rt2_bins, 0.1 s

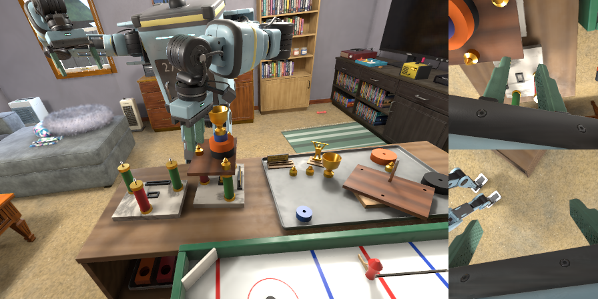R 361 -266 1200, 13 23 -97, 88 -47 1, 110. L 580 217 1041, -3 -12 -99, 98 -20 0, 32. Base. Camera 1020 423 1301, -82 -25 -52, -23 97 -10

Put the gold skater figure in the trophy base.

0 128 128 128 128 128 128 0 120 145 127 130 128 127 181 128 128 128
